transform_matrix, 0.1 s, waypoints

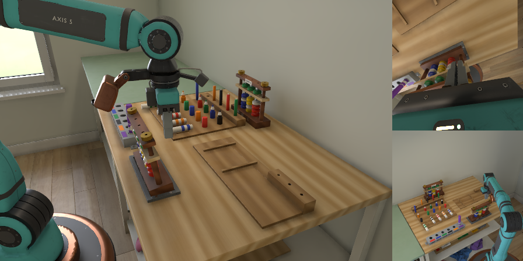R 428 -271 934, 0 0 -100, -38 -93 0, 3. Base. Camera 134 -838 1258, 49 74 -45, 83 -56 -1
matrix: 0.925 -0.380 -0.002 0.428 -0.380 -0.925 -0.003 -0.271 -0.001 0.004 -1.000 0.934; gripper: 0.003
base: 0.000 0.000 0.000

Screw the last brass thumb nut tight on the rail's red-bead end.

matrix: 0.957 -0.289 0.002 0.427 -0.289 -0.957 -0.009 -0.268 0.005 0.008 -1.000 0.946; gripper: 0.043
base: 0.000 -0.001 0.000
